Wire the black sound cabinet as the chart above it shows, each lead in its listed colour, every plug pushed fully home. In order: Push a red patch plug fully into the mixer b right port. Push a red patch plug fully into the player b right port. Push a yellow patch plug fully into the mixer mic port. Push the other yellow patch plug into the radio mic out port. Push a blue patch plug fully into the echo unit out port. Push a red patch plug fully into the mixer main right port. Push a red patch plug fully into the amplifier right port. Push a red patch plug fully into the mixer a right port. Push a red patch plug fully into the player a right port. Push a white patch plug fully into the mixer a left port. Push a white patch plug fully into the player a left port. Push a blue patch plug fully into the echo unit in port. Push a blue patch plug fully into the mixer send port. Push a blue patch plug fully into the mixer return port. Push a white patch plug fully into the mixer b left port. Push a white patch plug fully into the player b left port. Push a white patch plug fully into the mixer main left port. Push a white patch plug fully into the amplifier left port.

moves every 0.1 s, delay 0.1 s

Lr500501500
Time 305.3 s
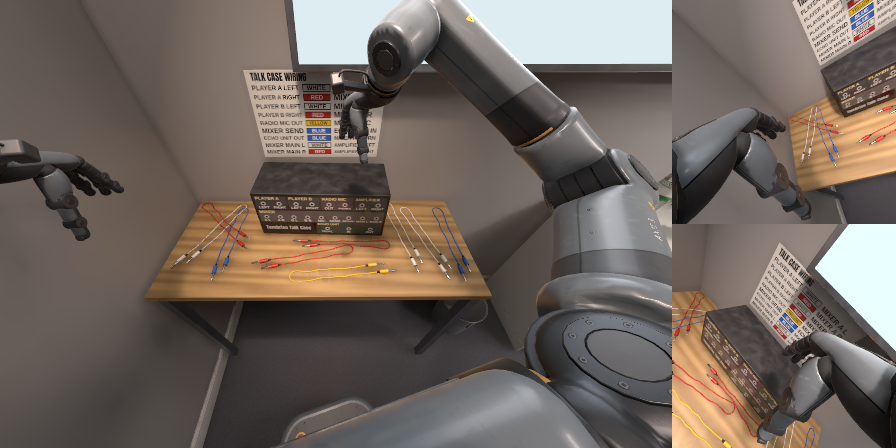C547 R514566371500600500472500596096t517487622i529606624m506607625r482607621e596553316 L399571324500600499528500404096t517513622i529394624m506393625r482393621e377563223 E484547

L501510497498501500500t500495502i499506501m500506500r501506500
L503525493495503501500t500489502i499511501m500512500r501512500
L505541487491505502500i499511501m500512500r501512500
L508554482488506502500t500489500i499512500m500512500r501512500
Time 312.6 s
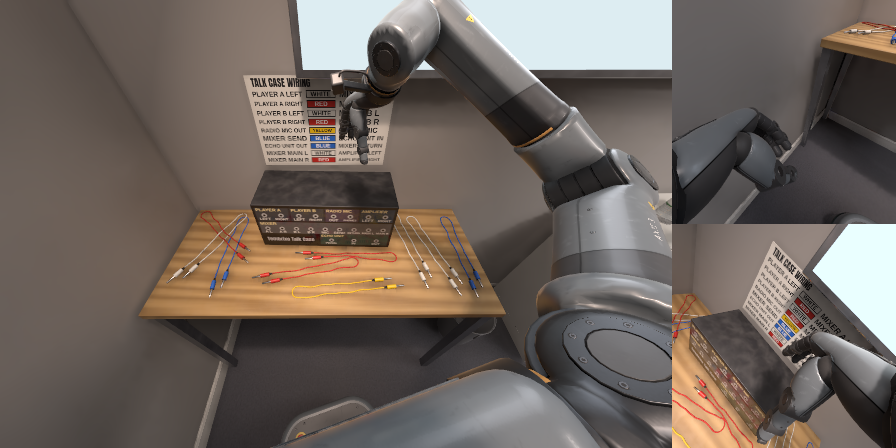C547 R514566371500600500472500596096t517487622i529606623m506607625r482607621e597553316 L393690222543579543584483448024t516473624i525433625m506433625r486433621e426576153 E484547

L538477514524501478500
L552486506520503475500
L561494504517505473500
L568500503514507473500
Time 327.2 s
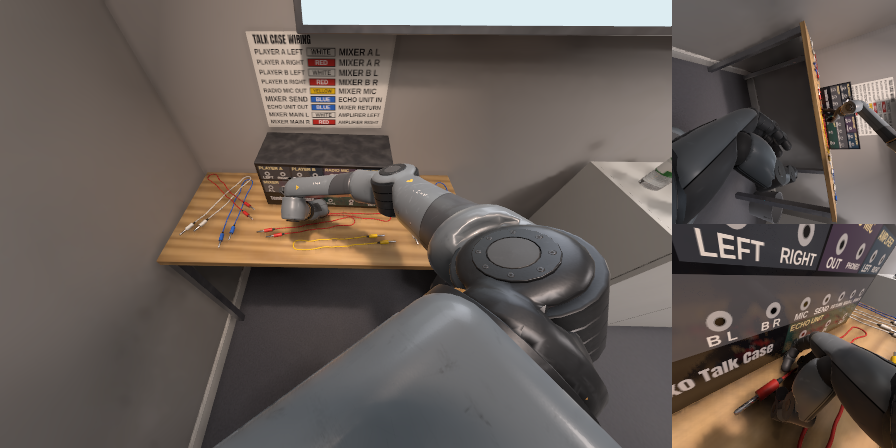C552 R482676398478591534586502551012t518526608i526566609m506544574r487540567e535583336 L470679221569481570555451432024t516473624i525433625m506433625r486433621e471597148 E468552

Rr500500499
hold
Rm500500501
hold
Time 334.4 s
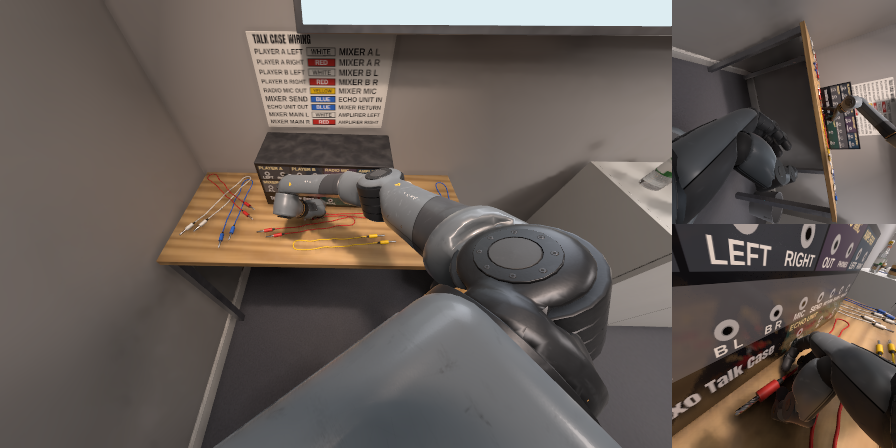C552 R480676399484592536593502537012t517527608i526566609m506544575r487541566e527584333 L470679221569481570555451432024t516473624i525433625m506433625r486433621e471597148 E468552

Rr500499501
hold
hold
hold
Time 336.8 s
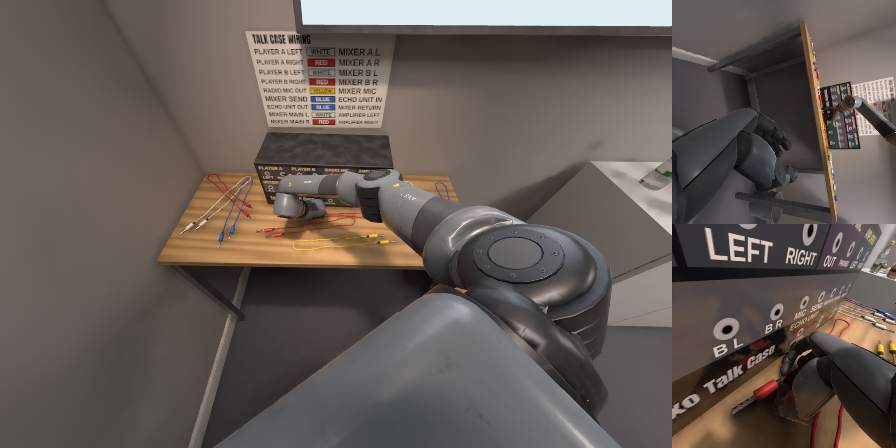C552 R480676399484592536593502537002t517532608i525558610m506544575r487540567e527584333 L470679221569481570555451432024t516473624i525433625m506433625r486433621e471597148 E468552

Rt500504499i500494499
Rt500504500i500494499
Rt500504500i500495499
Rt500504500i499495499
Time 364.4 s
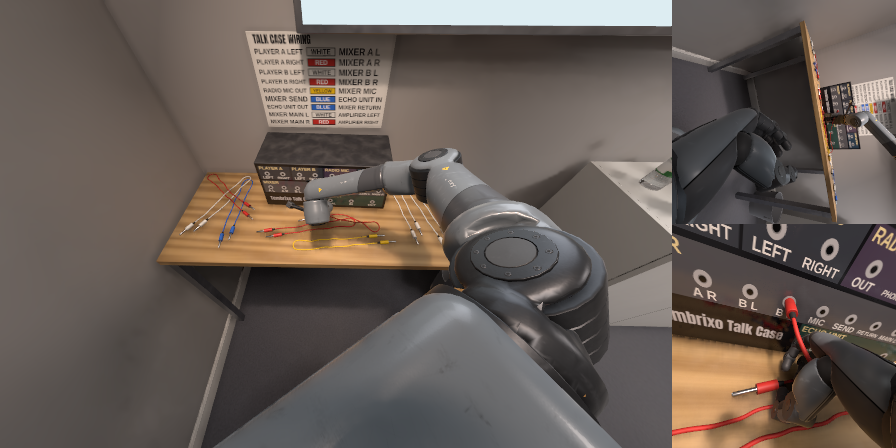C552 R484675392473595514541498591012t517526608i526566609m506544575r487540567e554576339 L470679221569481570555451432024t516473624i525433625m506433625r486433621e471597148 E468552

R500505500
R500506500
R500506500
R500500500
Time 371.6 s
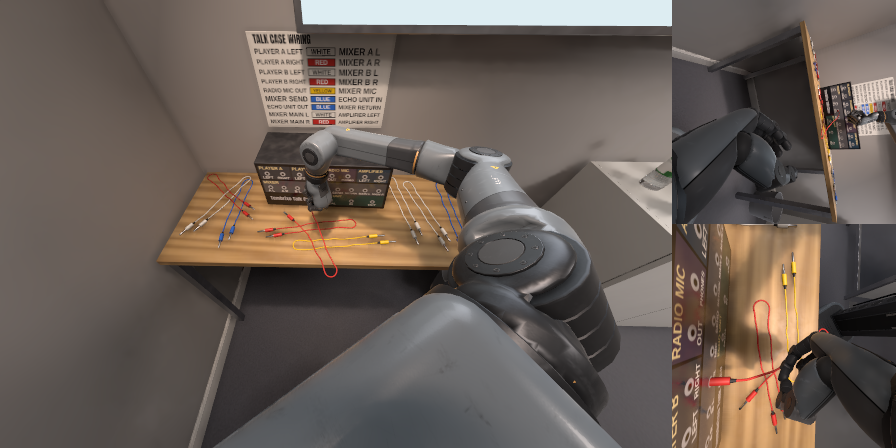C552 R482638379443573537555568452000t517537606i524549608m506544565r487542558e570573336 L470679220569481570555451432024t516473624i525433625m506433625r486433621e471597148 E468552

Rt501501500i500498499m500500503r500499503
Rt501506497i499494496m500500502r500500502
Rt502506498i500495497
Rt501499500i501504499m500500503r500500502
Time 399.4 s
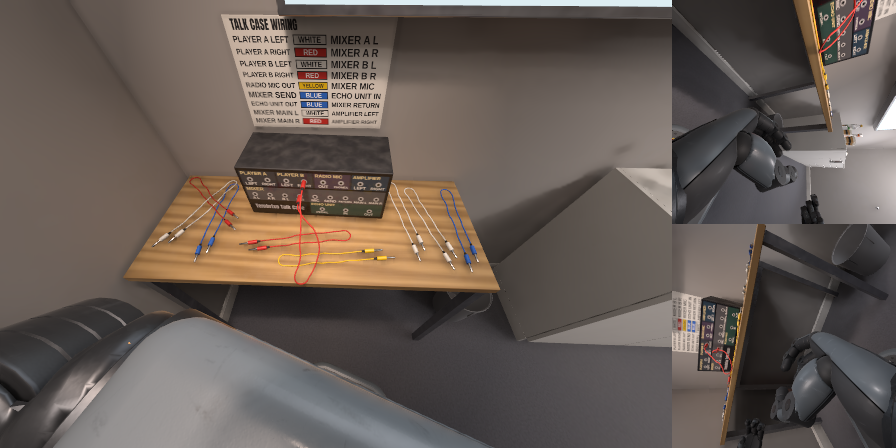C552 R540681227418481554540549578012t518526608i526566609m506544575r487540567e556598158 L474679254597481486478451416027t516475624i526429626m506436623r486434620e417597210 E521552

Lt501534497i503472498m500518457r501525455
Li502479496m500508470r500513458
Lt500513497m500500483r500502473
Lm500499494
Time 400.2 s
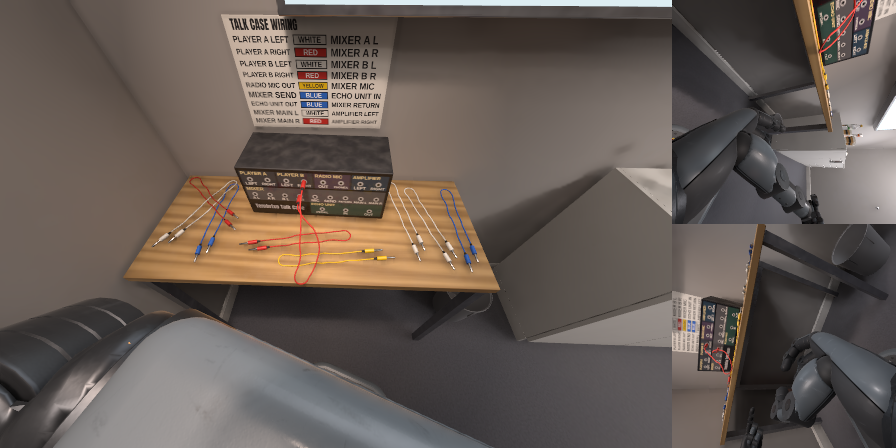C552 R540681227418481554540549578012t518526608i526566609m506544575r487540567e556598158 L474679254597480486478451416071t517513622i529395624m506456575r487460567e417597210 E521552

L533489515512507494500t500489502i499515499
L548483521518510491500t500490501i499513494
L556478523522513490500t500490498i499512488
L560474522525514489500t500490493i499511486
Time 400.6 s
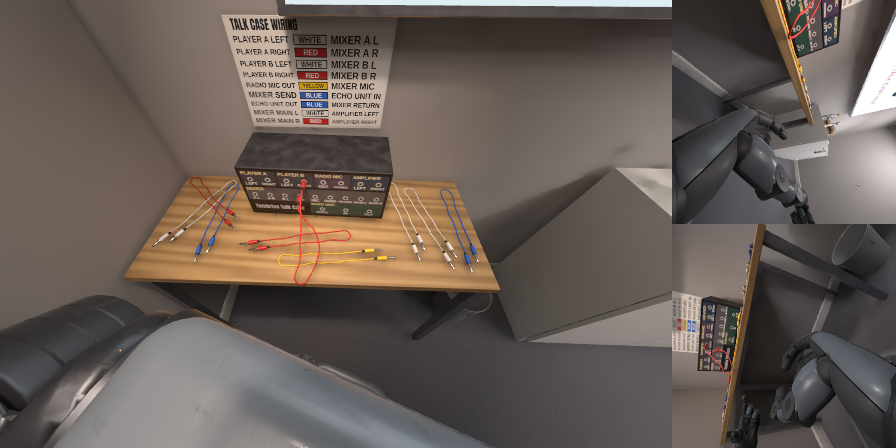C552 R540681227418481554540549578012t518526608i526566609m506544575r487540567e556598158 L490673260592475470464472411050t517501624i527414621m506456575r487460567e419603214 E521552

L559471519526514489500t500488488i499510490
L556470514527514489500t500488486i499510495e517525529
L552470510527514489500t500489490i499510499e519523529
L550469506527514488500t500490495i499505500
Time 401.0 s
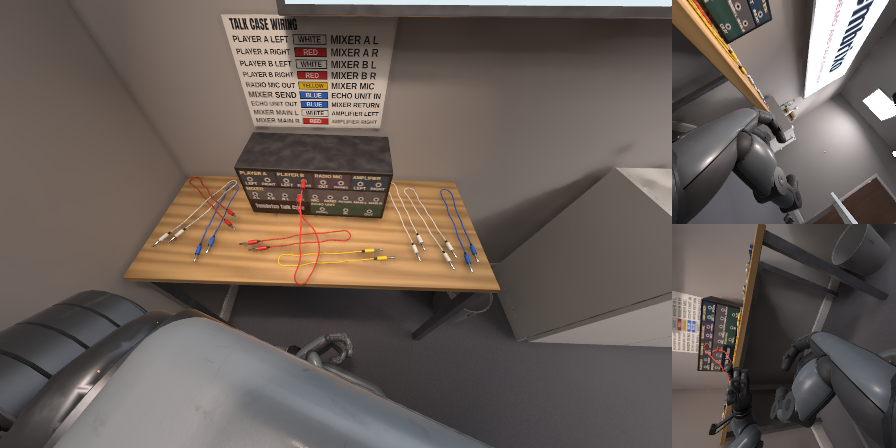C552 R540680227418481554540549578012t518526608i526566609m506544575r487540567e556598158 L514660266579479442444514418028t517486611i526428609m506456575r487460567e425614227 E521552

L547470503527513489500t500491498i499505500
L542471499527513489500t500496499i500502500
L539473496527513488500
L536475493527513488500t500499500
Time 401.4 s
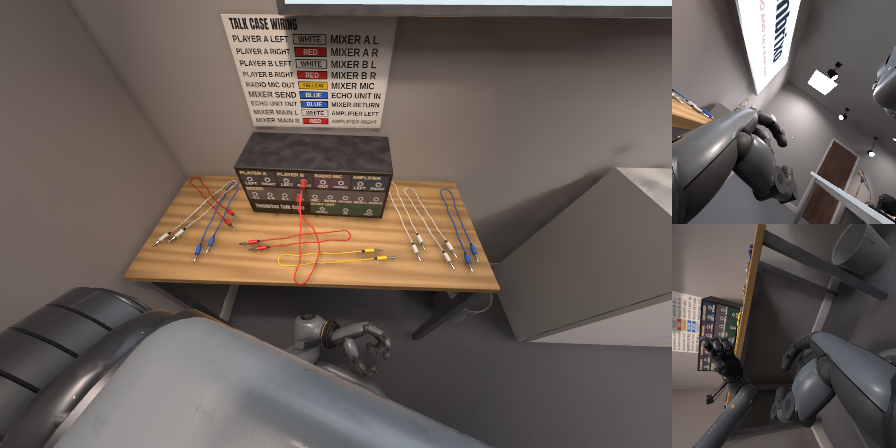C552 R540680227418481554540549578012t518526608i526566609m506544575r487540567e556598158 L535647266560497420436558450016t517477608i526433609m506456575r487460567e435624245 E521552

L533477491527512488500t500497500e522508530
L530479490527512488500e522506531
L527483488527512488500t501498499i500504499m500500499r500500499e517503540
L524486488526512488500t500498500i500501500m500501500r500500499
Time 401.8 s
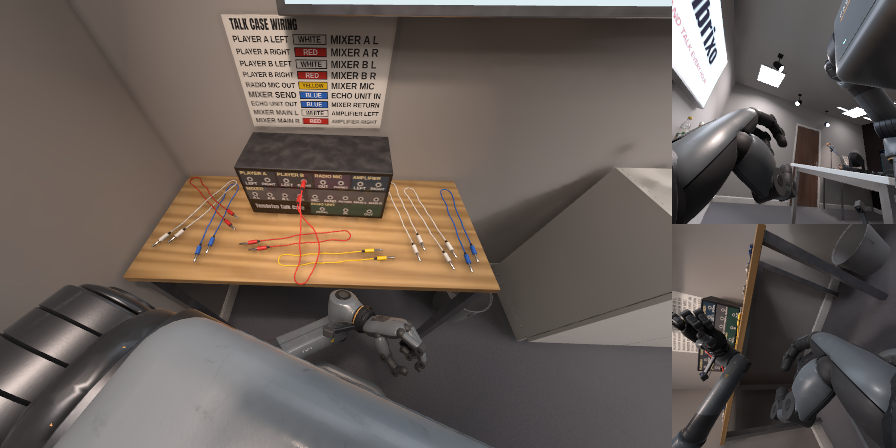C552 R540680227418481554540549578012t518526608i526566609m506544575r487540567e556598158 L547639262548519414442580485014t517475608i526434609m506456575r487460567e442626255 E521552

L521489488527512488500t500498499i500503499
L519492488527513487500t499500500i500498500m500500501r500500501e519496541
L517496488526513488500r500500501e519493540
L514500490526513488500
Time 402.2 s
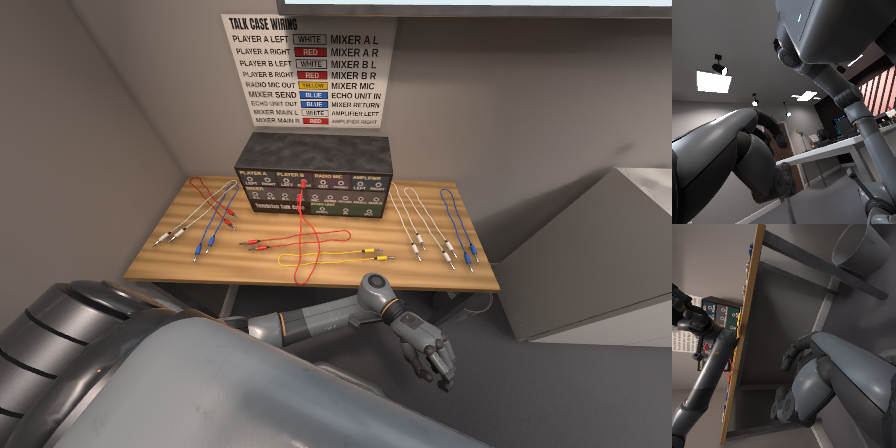C552 R540680227418481554540548578012t518526608i526566609m506544575r487540567e556598158 L555636256538545419459587529011t517473607i526435609m506457575r487460567e450626272 E521552

L512502491526513487500
L510506493526514487500
L508509495526515487500
L506512499525515488500
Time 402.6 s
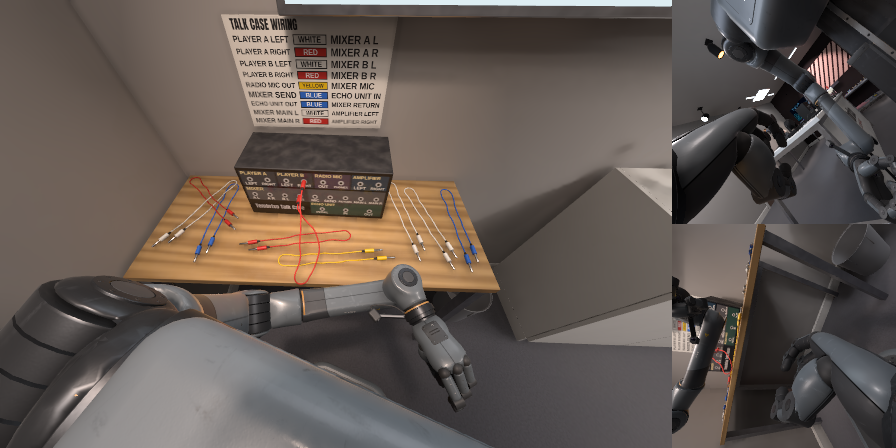C552 R540680227418481554540549578012t518526608i526566609m506544575r487540567e556598158 L560639253534567434485573567012t517474607i526434609m506456575r487460567e459622285 E521552

L504514502525515488500
L503515505525516488500
L501517509525516488500
L499519514524517488500e512487517
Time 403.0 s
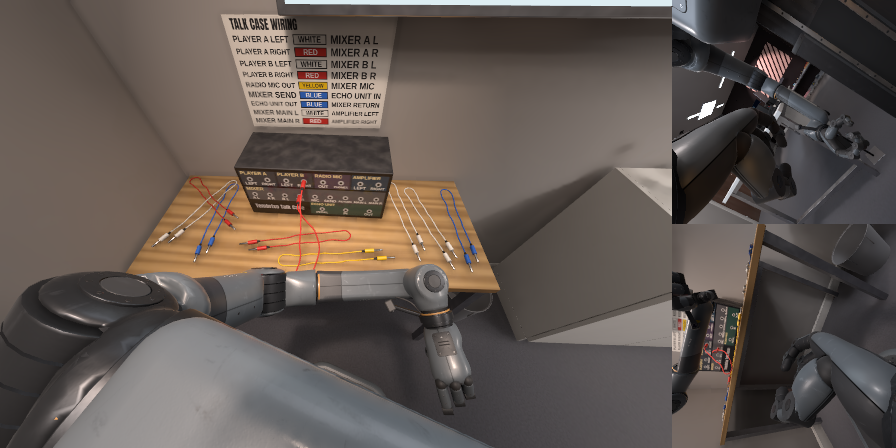C552 R540680227418481554540549578012t518526608i526566609m506544575r487540567e556598158 L562646255535582455514543589012t517474607i526434609m506456575r487460567e467616296 E521552

L497520518524518489500
L496519522524519490500
L494519526523520491500
L493518530522521491500
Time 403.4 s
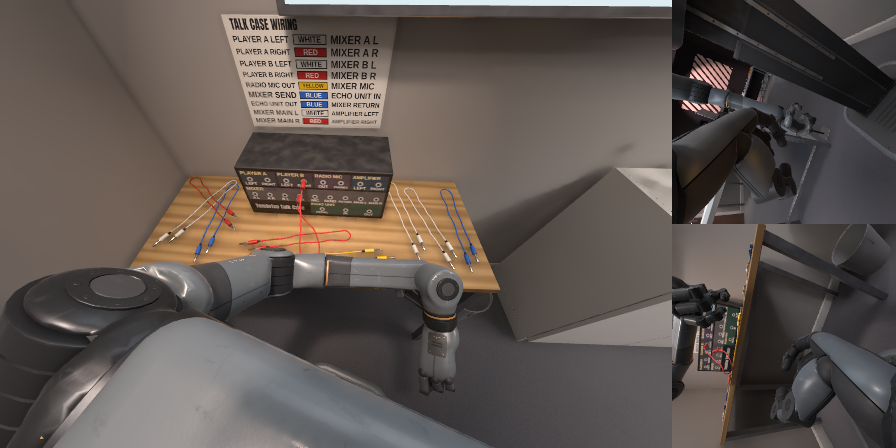C552 R540680227418481554540549578012t518526608i526566609m506544575r487540567e556598158 L561655264540589476543505590012t517474607i526434609m506456575r487460567e471610304 E521552

L492517534523521492500
L490514538522522493500
L489512541522523494500
L488509543521523495500
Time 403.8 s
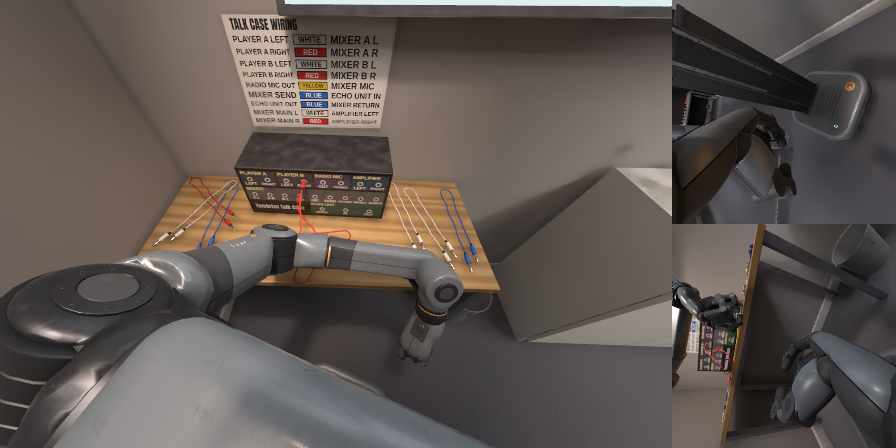C552 R540680227418481554540549578012t518526608i526566609m506544575r487540567e556598158 L557663282546589494571468563012t517474607i526434609m506456575r487460567e472600314 E521552

L487505545521524496500
L485501546520524497500
L484498547519525499500e490478517
L483494548519526501500
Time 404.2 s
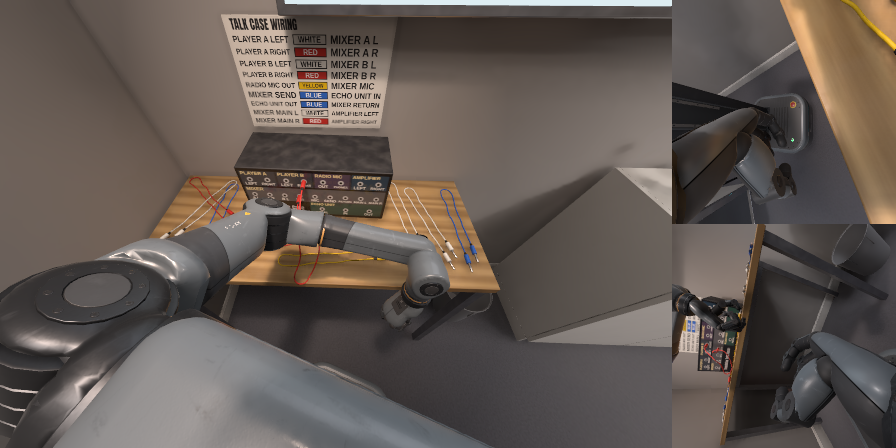C552 R540680227418481554540548578012t518526608i526566609m506544575r487540567e556598158 L550664302550587502584451521012t517474607i526434609m506456575r487460567e468590322 E521552

L483490548519526502500
L481486547518525503500
L480483547518526504500
L477479552518527506500
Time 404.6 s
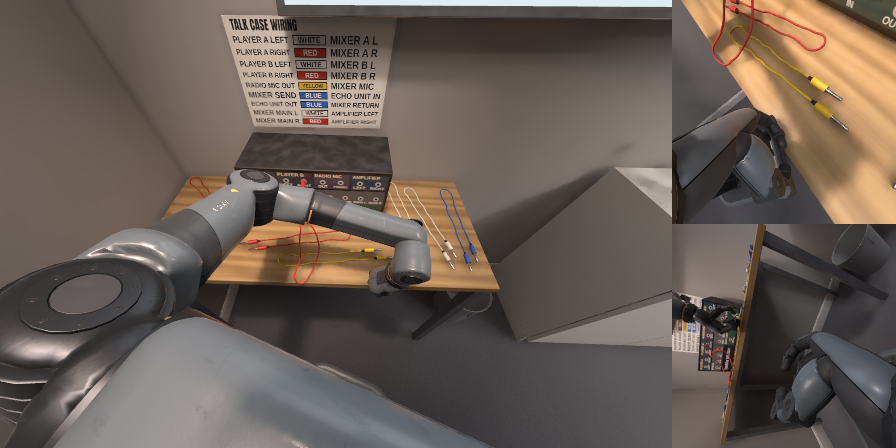C552 R540680228418481554540548578012t518526608i526566609m506544575r487540567e556598159 L543659321549587507586453479012t517474607i526435608m506456575r487460567e464581329 E521552

L477476544517526507500
L476471539516526509500
L474468534516525511500
L473466531516524512500
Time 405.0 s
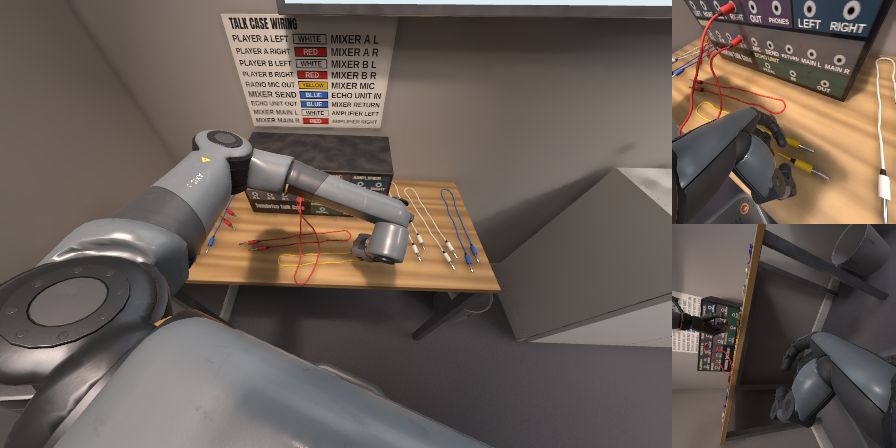C552 R540680227418481554540549578012t518526608i526566609m506544575r487540567e556598157 L533648338543590510573473437012t517474607i526434609m506456575r487460567e455564333 E521552

L475468527513521511500
L485481515507512507500
L496498504502504502500
L501518500
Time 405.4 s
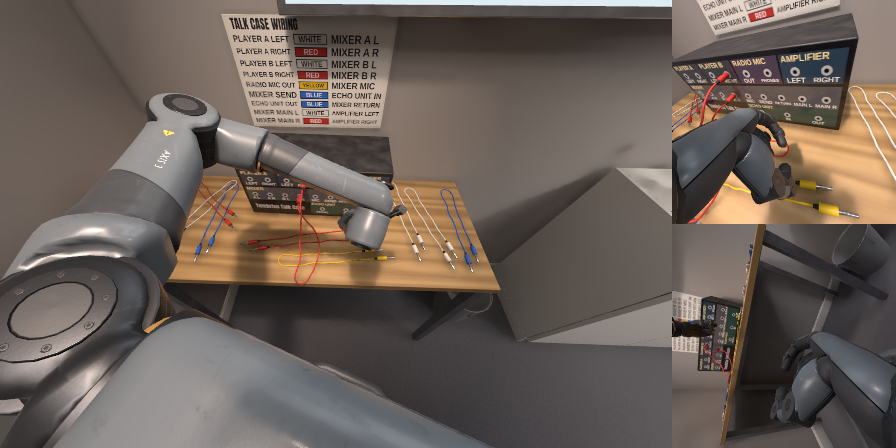C552 R540680227418481554540548578012t518526608i526566609m506544575r487540567e557598158 L524638347534593515557492418012t517474607i526434609m506456575r487460567e446551333 E521552

L501532500
L500534500
L499529500
L499523500
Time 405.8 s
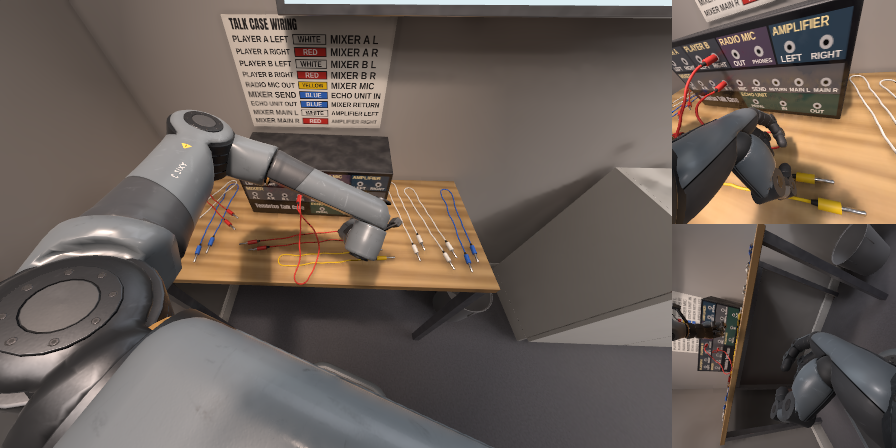C552 R540680227418481554540549578012t518526608i526566609m506544575r487540567e556598157 L524650347534593514556492418012t517474607i526434609m506456575r487460567e449557333 E521552

L500517500501500500500
L500509500
hold
hold
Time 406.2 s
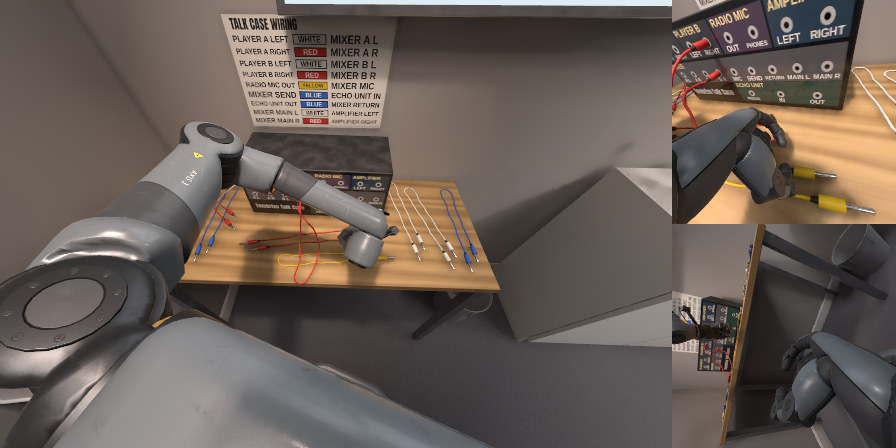C552 R540680227418481554540549578012t518526608i526566609m506544575r487540567e556598158 L524657347534593515556492418012t517474607i526434609m506456575r487460567e451561333 E521552

hold
L500501500
L501503499
L501505498499501500500
L501505499
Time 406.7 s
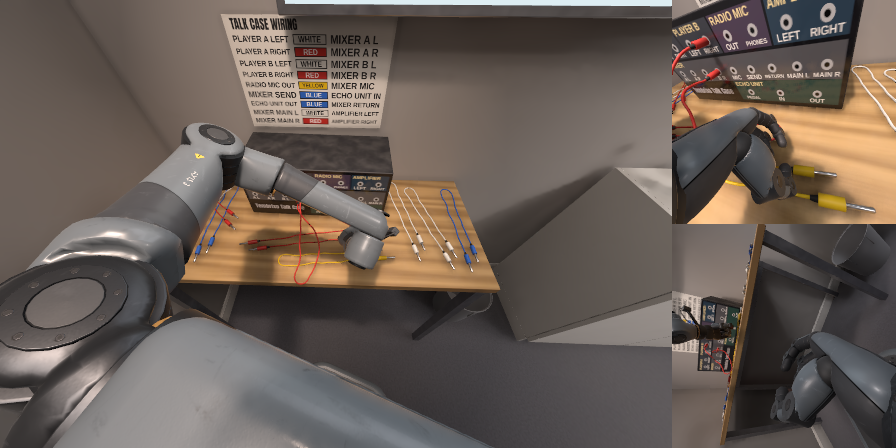C552 R540680227418481554540549578012t518526608i526566609m506544575r487540567e556598158 L524657347535593515556492418012t517474607i526434609m506456575r487460567e451562333 E521552

L501505499500501500500
L501505498500502500500
L501505498
L501505499500501500500
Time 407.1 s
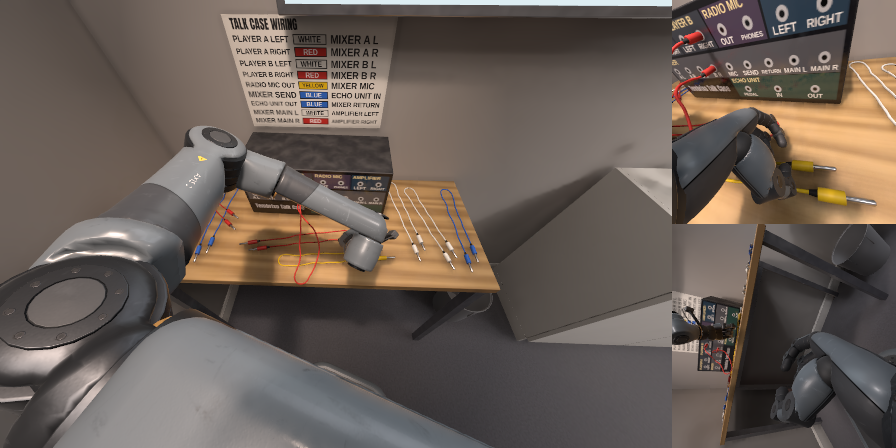C552 R540680227418481554540549578012t518526608i526566609m506544575r487540567e556598158 L525660346535593514554492417012t517474607i526434609m506456575r487460567e452563333 E521552

L501506499500501500500
L501506499
L500506499
L500506500
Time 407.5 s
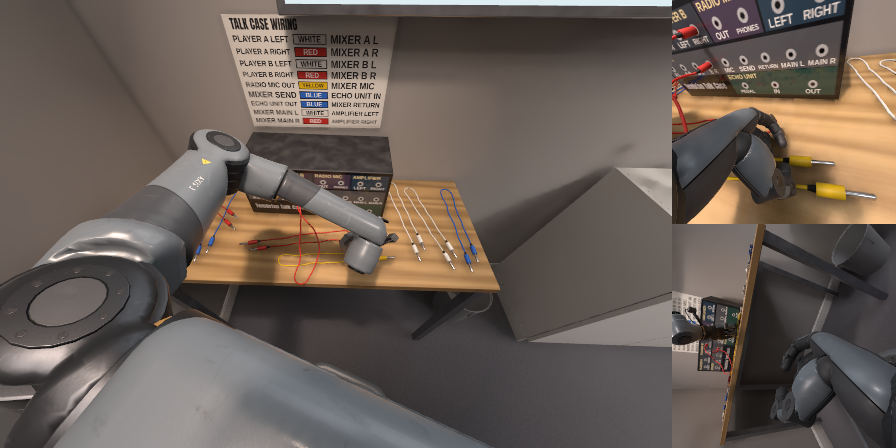C552 R540680227418481554540549578012t518526608i526566609m506544575r487540567e556598158 L525662346535593513554492416012t517474607i526434609m506456575r487460567e452565333 E521552

L500506500
L500505500
L500505500
L500500500t501500501
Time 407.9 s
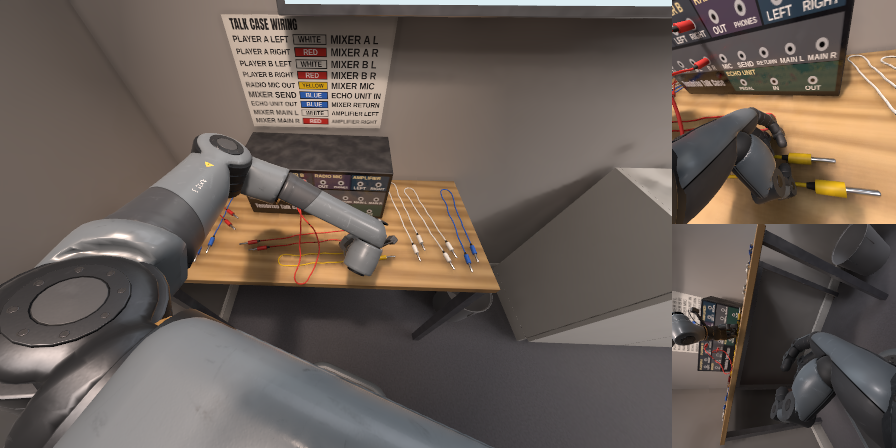C552 R540680227418481554540548578012t518526608i526566609m506544575r487540567e556598158 L525664346535593513554492416012t517474607i526434608m506456575r487460567e453566333 E521552

hold
hold
hold
hold
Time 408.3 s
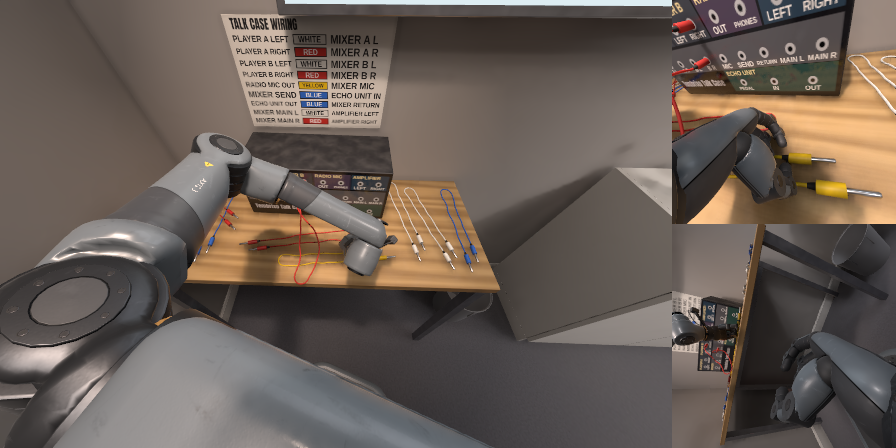C552 R540680227418481554540548578012t518526608i526566609m506544575r487540567e556598158 L525664346535593513554492416012t518474607i526434609m506456575r487460567e453566333 E521552

hold
hold
L500501500t500500501
L500502500
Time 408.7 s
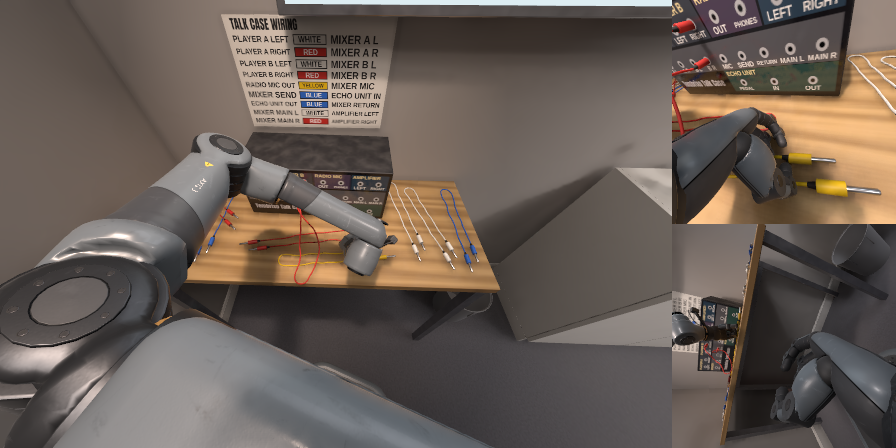C552 R540680227418481554540548578012t518526608i526566609m506544575r487540567e556598158 L525664346535593513554492416012t518473608i526434609m506456575r487460567e453566333 E521552

hold
hold
L500503500t499500501
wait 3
Lt499501501
hold
hold
L500502501t499496500i499505500
hold
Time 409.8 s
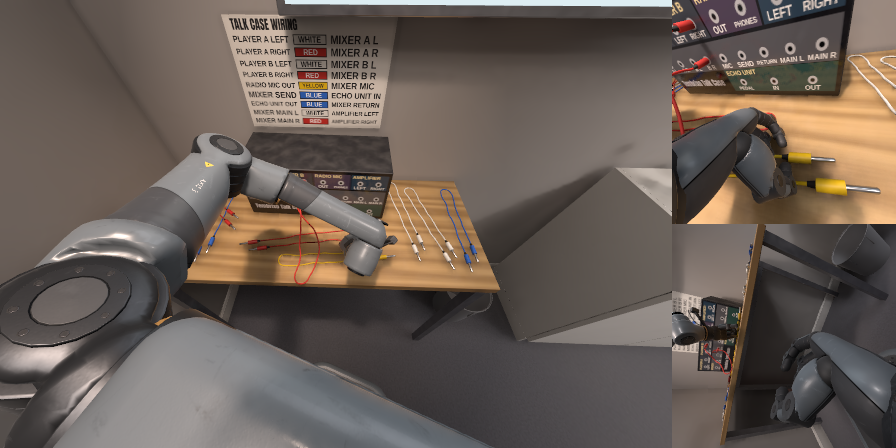C552 R540680227418481554540548578012t518526608i526566609m506544575r487540567e556598158 L525664346535593513554492416011t518473607i526434609m506456575r487460567e453566333 E521552

Lt500496500
L499501501i500505500
Li500505500
Lt500498500
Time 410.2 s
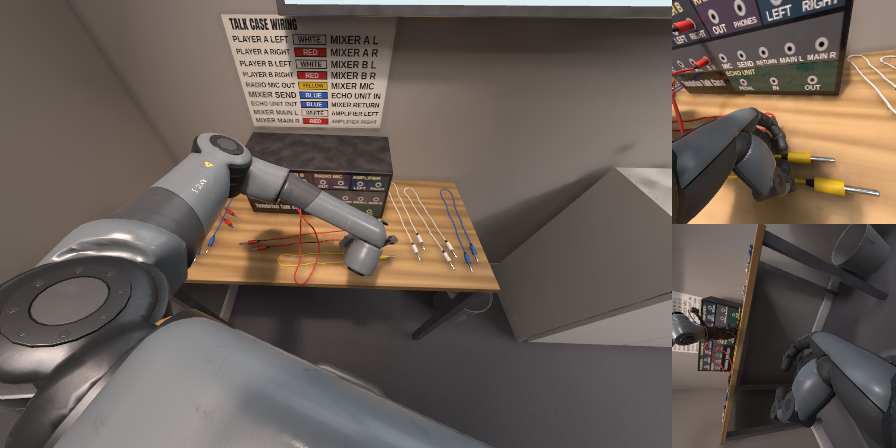C552 R540680227418481554540548578012t518526608i526566609m506544575r487540567e556598158 L525664346535593513554492416005t518470607i525440609m506456575r487460567e453566333 E521552

Lt500497500i500505500
L500501500t499497500i499505500
Lt499496500
Lt499496501i499505500
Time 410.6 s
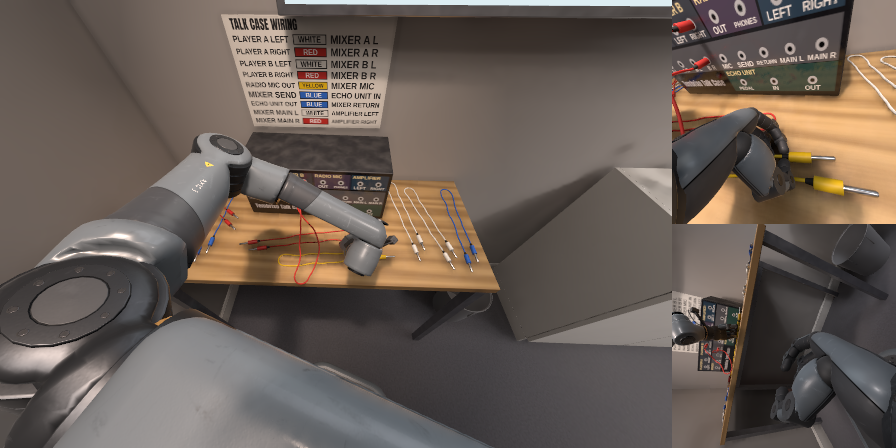C552 R540680227418481554540548578012t518526608i526566609m506544575r487540567e556598158 L525664346535593513554492416000t518467607i525446609m506456575r487460567e453566333 E521552

Lt500496500i500501500
Lt500498499i500503498m500500499r500500499
Lt501493497i500507496m500500497r500500497
L499501501t501489495i499511493
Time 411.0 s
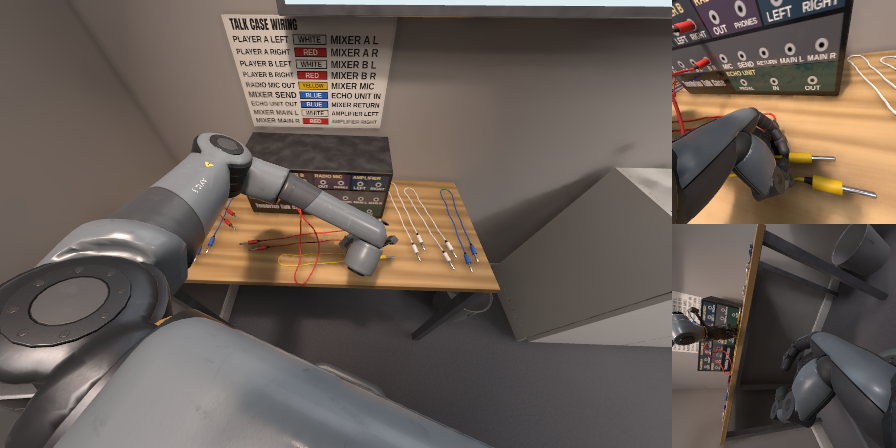C552 R540680227418481554540549578012t518526608i526566609m506544575r487540567e556598158 L525664346535593513554492416000t518466607i524448609m506456574r487460566e453566333 E521552

Lt501488495i499511493m500500497r500500497
Lm500500497r500500497
Lt502490496i499509494m500500497r500500497
Lt502489495i499510493m500500497r500500497
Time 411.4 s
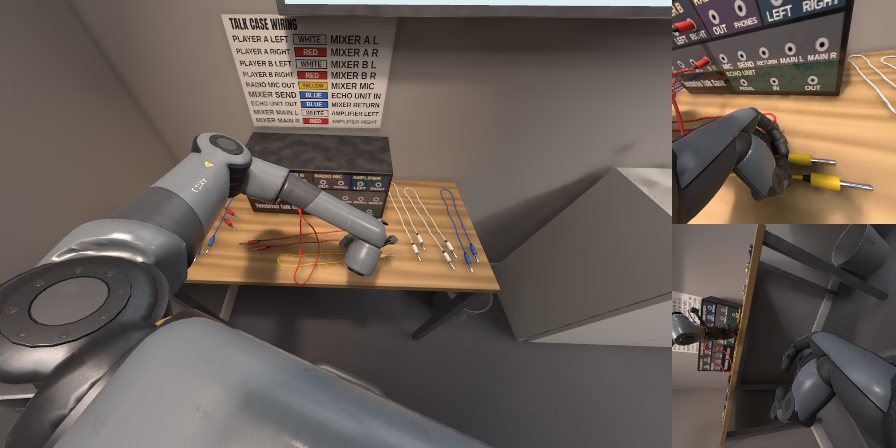C552 R540680227418481554540549578012t518526608i526566609m506544575r487540567e556598158 L525664346535593513554492416000t517464607i524449608m506456571r487460563e453566333 E521552

Lm500500497r500500497
L500493500m500500497
L500481500m500500497r500499497
L500468500t502493497i499507496m500500497
